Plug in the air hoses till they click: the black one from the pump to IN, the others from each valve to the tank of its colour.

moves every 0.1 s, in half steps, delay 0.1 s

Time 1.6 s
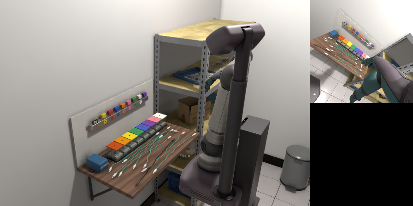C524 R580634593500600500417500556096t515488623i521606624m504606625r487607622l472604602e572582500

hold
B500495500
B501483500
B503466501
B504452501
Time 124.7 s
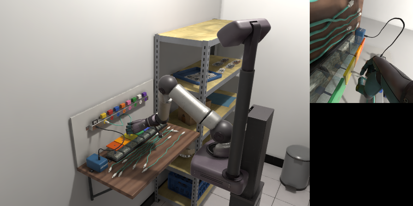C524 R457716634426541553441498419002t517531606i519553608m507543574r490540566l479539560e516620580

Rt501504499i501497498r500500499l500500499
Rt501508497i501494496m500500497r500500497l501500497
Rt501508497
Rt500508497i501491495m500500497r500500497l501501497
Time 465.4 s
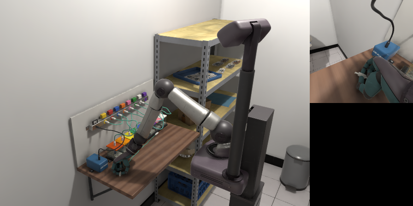C524 R452747562502589455400501498000t517536605i519556607m507544563r490541557l478541551e511622574

R556446478512534484500t502510495i502489494
R569442475513542480500t501505497i501493496l500501499
R578440475516544479500i500494497
R584438476516546479500t501507496i499492495
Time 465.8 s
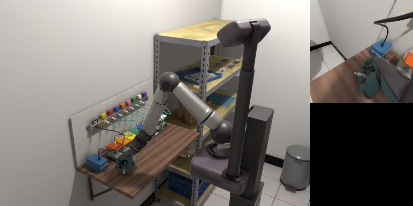C524 R459739560501591459402508516000t517535605i520556607m507545562r490543556l478542551e517612568

R582432484516548479500t501508496i502490494
R577424493515550481500t502510495i503488493l500500501
R567412508515550481500t502512494i503487492
R555404520516550484500t502513493i503486491
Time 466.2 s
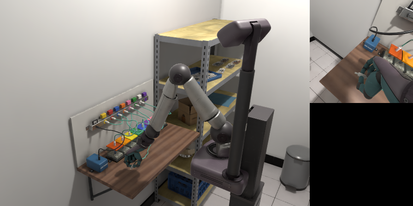C524 R471729558501594467410516541000t518535605i519556607m507545562r490543556l478542551e528598556

R544398532514550487500
R533394539513552489500t502516492i503484490
R526390547512552491500
R521386553510554494500
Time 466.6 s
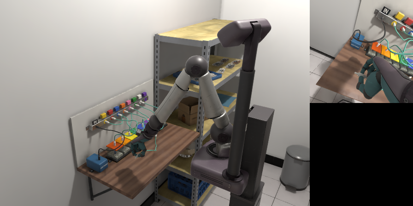C524 R477714562500596474425517564000t518535605i519556607m507545562r490543556l478542551e546587551

R519382556509554496500
R520378559507554499500
R520374562503554502500
R521372565501554507500
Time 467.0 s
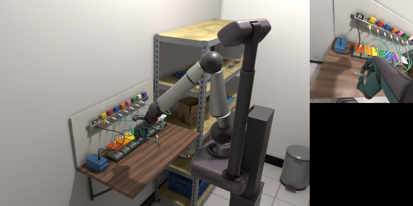C524 R480696571495598479446515583000t517535606i520556607m507545562r490543556l478542551e561582549

R522368567497554510500
R522366567493552512500
R523364570489550515500
R523364570486548517500
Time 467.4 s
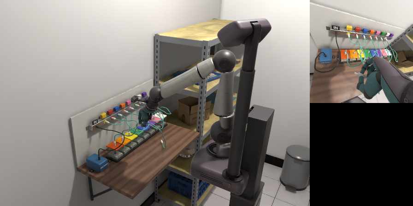C524 R482677581484597480471515595000t517535606i520556607m507545562r490543556l478542551e574580547

R522364572485548519500
R523362573481546521500t503513493i502487492
R523362573478542522500t503508496i501491495r500501499l501500499
R523362573476540523500t502507497i501492496
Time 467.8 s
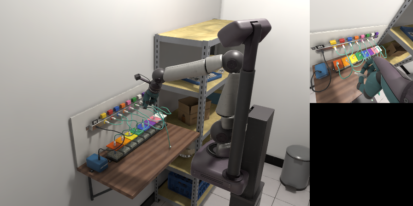C524 R484656592469593478493521598000t517535606i519556607m507545562r490543556l478542551e583580545

R523362573472536521500
R522364572470534520500
R522364574470532520500
R522364574470530517500
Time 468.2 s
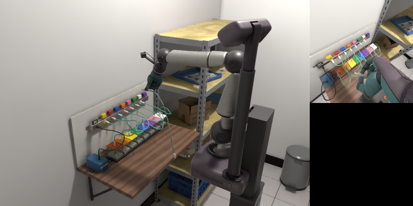C524 R487635602455585473509535593001t518535606i519556608m507545562r490544555l478542550e586580544

R522372583471528516500
R525388594470524513500
R525440606471522511500t502508496r500500501l500500501
R524502612472520509500
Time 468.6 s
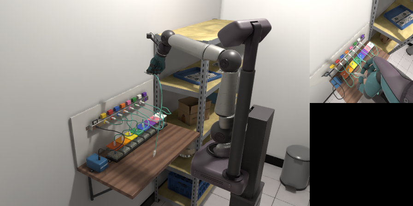C524 R489616615444576468519550584001t518535606i519556608m507545562r490544555l478542550e580580546

R521562606472518505500t502510495i502490494
R518602595473516503500t501507496i501492495
R517624585477514501500
R514636577479512497500
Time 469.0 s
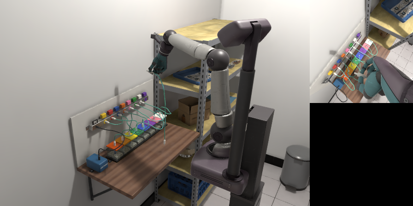C524 R492623630439569462525563574001t518535606i519555608m507545562r490544556l478542551e569581554

R514638577481512494500
R512636580482510492500
R510632584484510491500
R509626590485508489500
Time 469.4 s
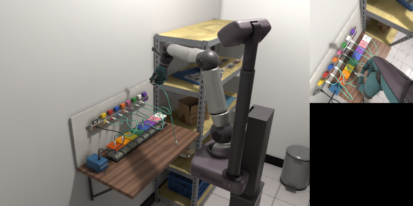C524 R493644642438567458531569565001t518535606i519555608m507545562r490544556l478542551e560584563

R508620596490508490500
R507616602491506491500
R507612607
R505608610
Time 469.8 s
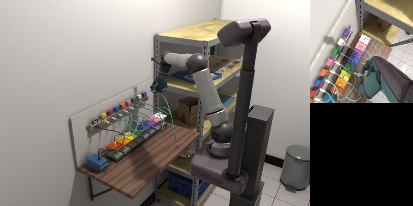C524 R494662657440567456537571560001t518535606i519555608m507545562r490544556l478542551e550591578

R504604615
R503602617t502509496i502491495
R503602617t502511495i502489493
R500600615t502513494i503488492
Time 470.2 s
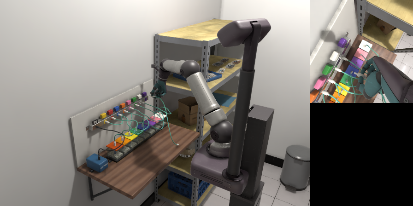C524 R494678675441568456538571559001t518535606i519555608m507545562r490544556l478542551e544604594

R497590604t502514493i501486491
R492574587t503516491i500485490
R484552565
R479534546
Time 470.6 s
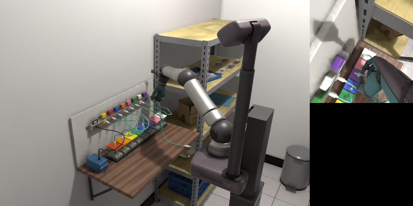C524 R493692690441568456538571559000t518535606i519555608m507545562r490544556l478542551e542621610

R481518526t502511494i502489493r499500499l500500499
R488508514t502507497i501493496
R494502503
hold
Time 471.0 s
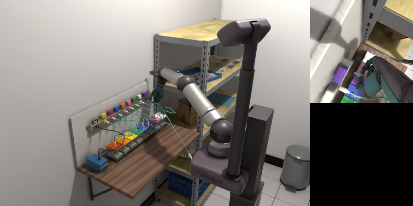C524 R490695695441568456538571559001t518535606i519555608m507545562r489543555l478542550e542631616

Rt501508496
hold
hold
hold
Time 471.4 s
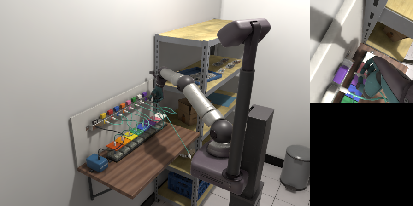C524 R490695695441568456538571559001t518535606i519555608m507545562r489543555l478542550e542632616

hold
R500498496
hold
hold
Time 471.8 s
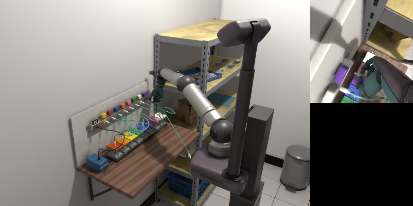C524 R490695695441568456538571559001t518535606i519555608m507545562r489543555l478542550e542632616

hold
hold
hold
R491492504502506501500
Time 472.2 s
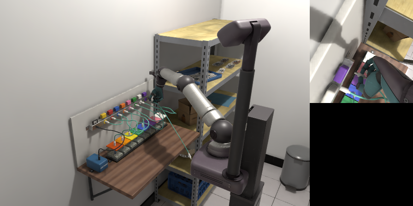C524 R490695695441568456538571559001t518535606i519555608m507545562r489543555l478542550e542632616

R482486508503512502500
R479486509
R484490507
R490494506
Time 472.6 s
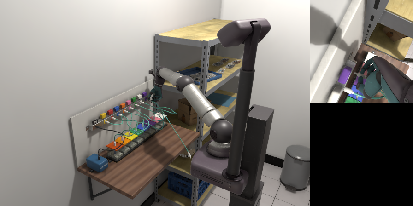C524 R487694697438568460540571558001t518535606i519555608m507545562r489543555l478542550e541632616

R493498505
R493498505
R491498504
R491498504
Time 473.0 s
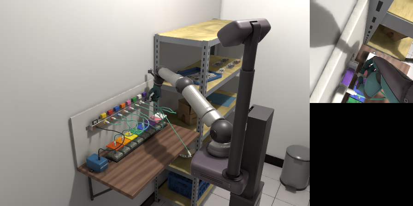C524 R486694698438568461540571558001t518535606i519555608m507545562r489543555l478542550e541635617

R489498503i502491495l501499501
R490498501t502510495i502490494
Rt502512494i501488492
Rt503513493i499486491
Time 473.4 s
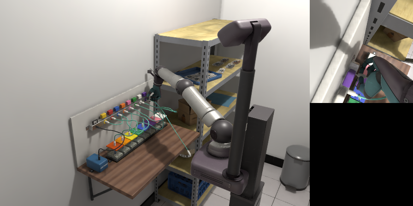C524 R486694699438568461541571558001t517535606i523556608m507545562r489543555l478542551e541638618

Rt504515492i499485489
Rt505516491i501483488
hold
Rt506516491i503484489
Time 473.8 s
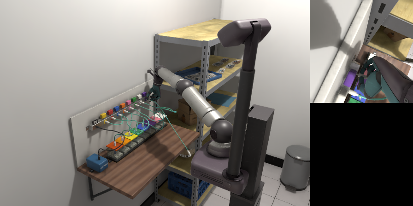C524 R485694699438568461541571558000t516535606i519556608m507545562r489543555l478542551e541639618

hold
hold
hold
hold
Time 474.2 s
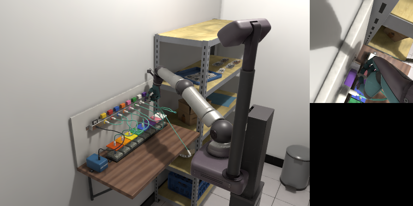C524 R485694699438568461540571558000t517535606i519555608m507545562r489543555l478542551e541639618

hold
R498498499500506500500t505518489i504483487
R497498501501512498500t505520488i505481486
R493496505501512498500
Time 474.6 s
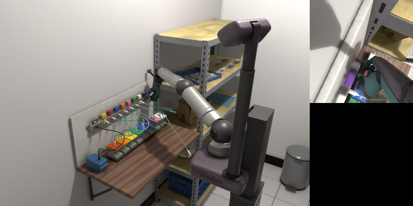C524 R485694699437568461541571557000t517535606i519555608m507545562r489543555l478542551e541638618

R487494507
R483494509500504500500
R481492510i505481485
R479492509
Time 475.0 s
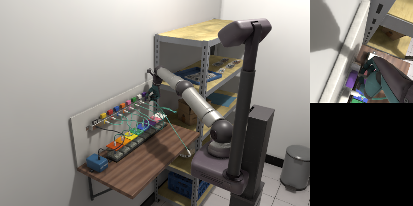C524 R484694699437568464544570555000t515535606i519556608m507545562r489543555l478542551e541640619

R480492507t505520487
hold
hold
hold
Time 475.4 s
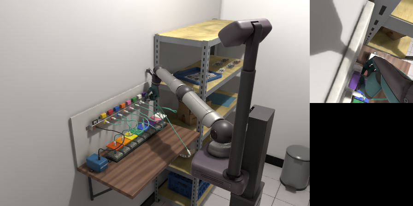C524 R483693700436568464545571555000t514536606i518556609m507545562r489543555l478542551e542649622

hold
hold
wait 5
R487492502
R486492501
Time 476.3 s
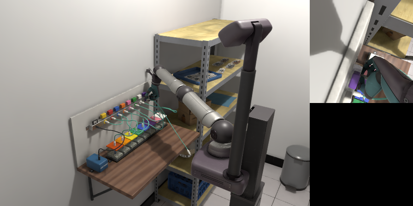C524 R483693700436568464545571555000t514536606i518556609m507545562r489543555l478542551e542650622

hold
hold
hold
hold
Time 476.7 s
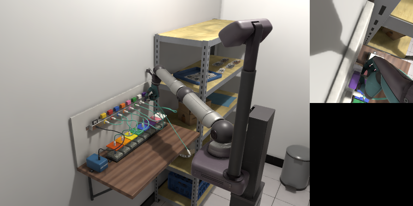C524 R483693700436568464545571555000t514536606i518556609m507545562r489543555l478542551e542652623

R491492500e490454481
R498492495503498502500e487420470
R500492491e485416469
hold
hold
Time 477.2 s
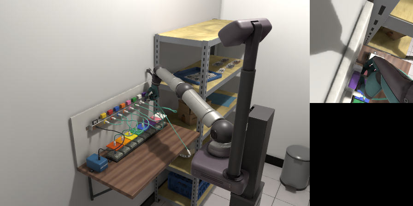C524 R483693700436568465545570555000t514536606i518556609m507545562r489543555l478542551e541643620

hold
hold
hold
R499492493
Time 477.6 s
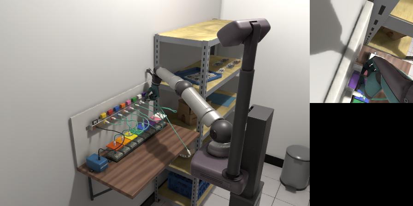C524 R483693700436568465544570556000t515536606i518556609m507545562r489543555l478542551e540640619

hold
R502492492
hold
hold
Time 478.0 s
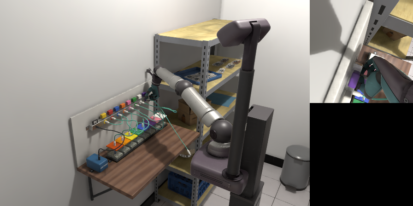C524 R483693700436568465544570556000t515536606i518556609m507545562r489543555l478542551e540640618

hold
hold
Rt503515491i504484489
Rt501505498i501494497
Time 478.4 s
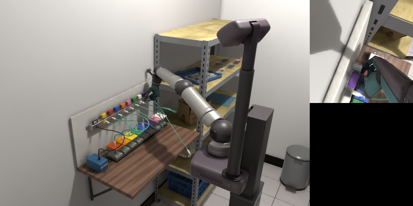C524 R483693700436568465544570556000t516536606i518556609m507545562r489543555l478542551e540639618

Rt500499500i500501500
Rt500496500i500503500
Rt500494501i500504499
Ri499506498m500499505r500498504l501499504
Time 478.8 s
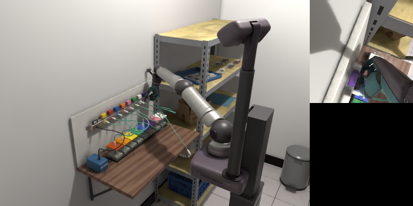C524 R483692700436568465544570556004t516534606i518560609m507545562r489543555l478542551e541639618

Rt501498500i499505498m500498507l500499503
Ri499502499m500498508r501498507l501498506
Rt501500500m499500506r500499504l500500503
Ri500499500m499501505r500500504l500500503
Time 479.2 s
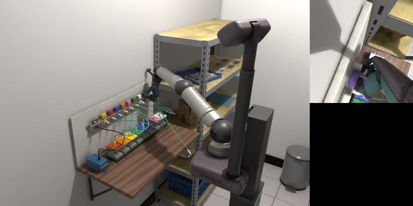C524 R483692699436568465544570556008t517531606i518564607m507543570r490541562l478540556e540639618

Rr500500502l500500502
R512498491501498503500i500499500m500500502r500500502
R521500482r500500502
R531500474503496504500l501500501
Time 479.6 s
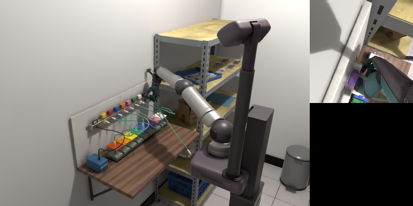C524 R483693699436568464544570556008t517531606i518564608m506543574r490541565l478540558e540638618

R534500471503494504500r500499501
R527500476
hold
hold
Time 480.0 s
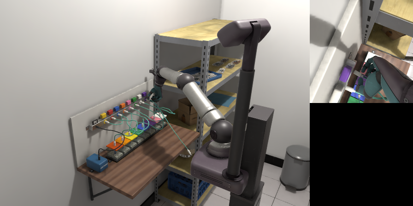C524 R488693696436567464541571558008t517531606i518564608m506543574r490540566l479540559e541628613

R503498495
hold
hold
hold
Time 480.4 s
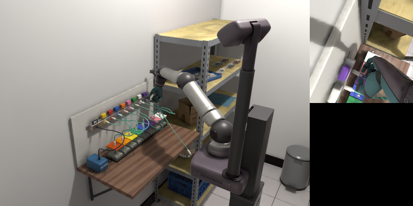C524 R488693695436567463541571558008t517531606i518564608m506543574r490540566l479540559e542627613

Rt501505500i501495500
hold
Ri500495500
Ri500495500
Ri500495500
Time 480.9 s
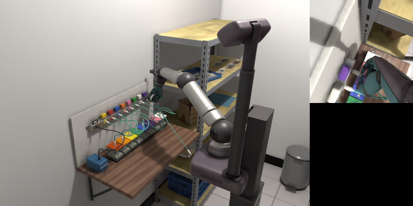C524 R488693695436567463541571558001t518535606i518559608m506543574r490540566l479540559e542627613

Rt500501500i501495500
Rt500502500i500500499
Rt500503500i500501500
Rt500499500i500499500
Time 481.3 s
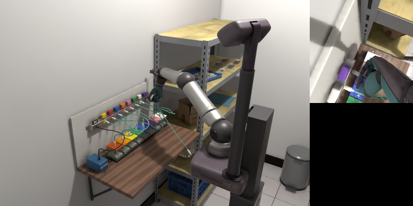C524 R488693695436567463541571558000t518536607i519556608m506543574r490540566l479540559e542627613

Rt500502498i501495498m500500499r500500499
Rt500504497i501492496m500500497r500500497l500500497
hold
Rt500505497i501493496m500500497r500500497
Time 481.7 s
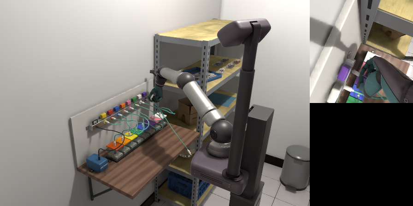C524 R488693695436567463541571558000t518537606i519555608m506543573r490540565l479540558e542627613

Rt501507497i502492496m500500497r500500497l501501498
Rt501508496i502491495m500500497l501501498
Rt501509495i502490494m500500497r500500497l501501498
Rt501510494i502488492m500500497r500501497l500500498
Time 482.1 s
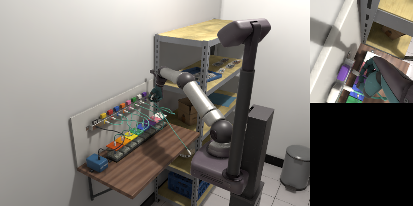C524 R489693695436567463541571558000t518538606i520555608m506543569r490540561l479540555e542627613

Rt501512494i502487492m500500497l500500498
Rm500500497r500501498l500500498
Rt501511494m500500497r500501498l500501498
Rt501512493i503486491m500501498
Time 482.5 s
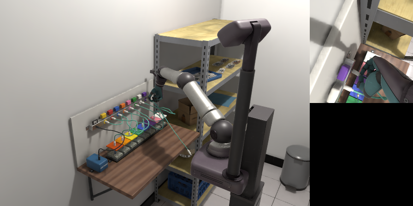C524 R489693695436567463541571558000t518538606i519554608m506544565r490541558l479541553e542627613

R495498504t502518489i504481487r500501499
R491500511t502518488i504481486m500501499r499501499
R484498516t502519487
R479496518i505480485r500501499
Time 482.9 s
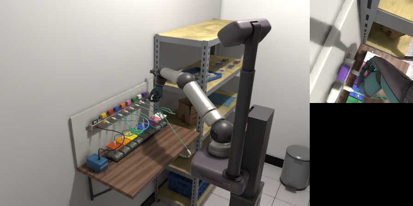C524 R489693695436567463541571558000t518538606i519554609m506544563r490542556l478542551e542627613

R474492518
R473490515
R473488515501500503500
hold
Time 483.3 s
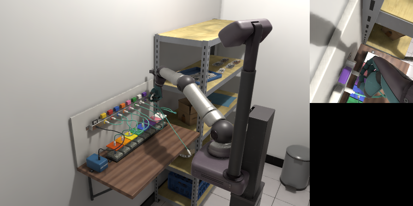C524 R488693696436567463541571557000t517539606i519554609m506545563r490543556l478542551e542632615

hold
hold
Rt504519487i505478483
hold
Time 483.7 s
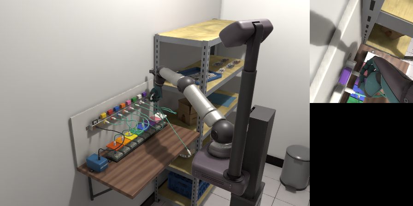C524 R488693697436567462542571556000t516539606i518555610m506545563r490543556l478542551e542634616

hold
hold
R482492508
R489494503
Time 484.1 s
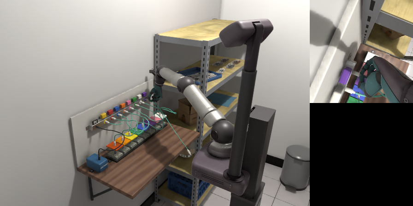C524 R488693697436567462542571556000t516539606i518555610m506545563r490543556l478542551e542634616

R498498499
R503500495
R503500495
R503500495
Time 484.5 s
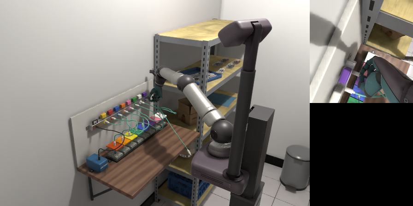C524 R488693697436567463541571557000t516539606i518555610m506545563r490543556l478542551e542630615

hold
hold
hold
Rt503516490i504482486r499501499l500500499
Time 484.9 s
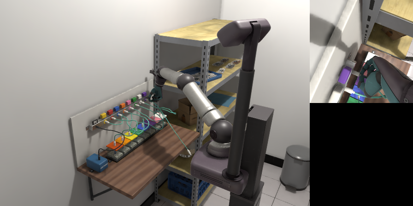C524 R488694696436567463540571558000t516539606i519554610m506545563r490543556l478542551e542629614

Rt503512493i503486490m500501499l500501499
Rt502509495i502488492
hold
Rm500500501r500500501l500499501
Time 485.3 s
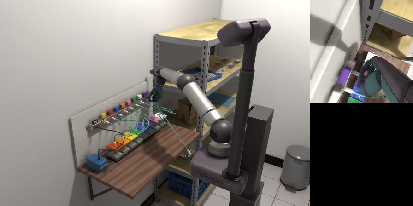C524 R488694696436567463540571558000t517539606i519554610m506546562r490543555l478543550e542629614

Rt501504497i500494494m500499504r500498502l501498503
Rt500496500i498504497m500497508r500499505l501499504
Rt500492500i498509498m500499507r500498509l501498507
Rt500492500i498510499m500499504l501498506
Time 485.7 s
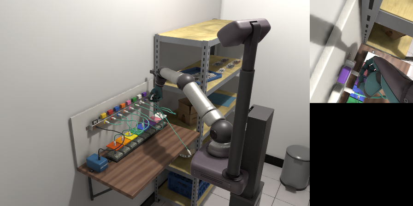C524 R488694696436567463540571558000t517538606i519554608m506544566r490542558l478541553e542629614

Rt500495500i499506500m500500502
Rm500500502r500500502l500500502
Rm500500502l500500501
Rm500500502
